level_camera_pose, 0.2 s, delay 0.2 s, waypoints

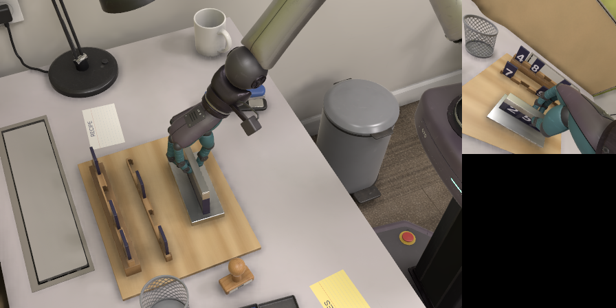R -70 912 713, 0 100 -1, -94 0 -34, 8, tips 14 34 124, 24 57 125, 6 57 125, -10 43 56, -22 42 51. Base. Camera 1006, 1 78 63, 100 -1 0
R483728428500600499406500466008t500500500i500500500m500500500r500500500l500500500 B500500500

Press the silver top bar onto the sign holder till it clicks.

R483732428500600500406500466000t506543475i494477489m499479488 B499500500
